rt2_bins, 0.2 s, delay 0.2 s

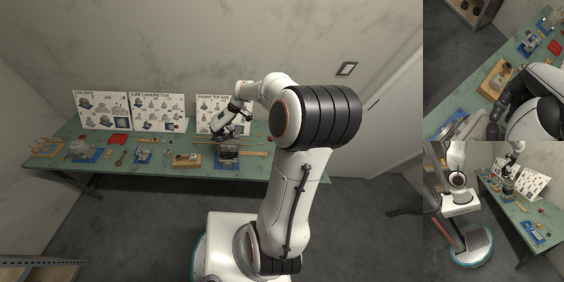R 540 118 1032, 2 -22 -98, -18 96 -22, 0, tips 24 52 155, 27 77 157, 9 62 104, -14 57 92, -30 55 83. Base. Head 3 49. Camera 19 161 1632, 65 3 -76, 5 -100 0

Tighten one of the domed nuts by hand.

0 128 128 127 147 122 54 255 128 128 128 128 128 128 128 127 126 128 128 127 128 128 126 128 128 128 128 128
